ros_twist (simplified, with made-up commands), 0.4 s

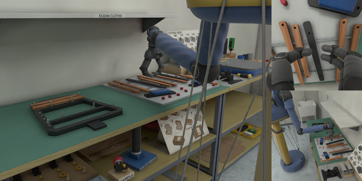R 468 -718 843, 1 1 -100, 62 78 1, 25, tips 0 -25 159, 15 23 160, -15 23 160. Base. Camera 82 763 1199, 30 -91 -28, -95 -32 0

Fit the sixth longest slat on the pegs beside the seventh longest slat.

twist: {linear: {x: -0.090, y: -0.118, z: 0.000}, angular: {x: 0.00, y: -0.01, z: 0.35}}
gripper: {position: 0.025}
thumb: {thumb_x: 0.000, thumb_y: 0.000, thumb_z: 0.000}
index: {index_x: 0.000, index_y: 0.000, index_z: 0.000}
middle: {middle_x: 0.000, middle_y: 0.000, middle_z: 0.000}
cmd_vel: {linear: {x: 0.000, y: 0.000}, angular: {z: 0.000}}
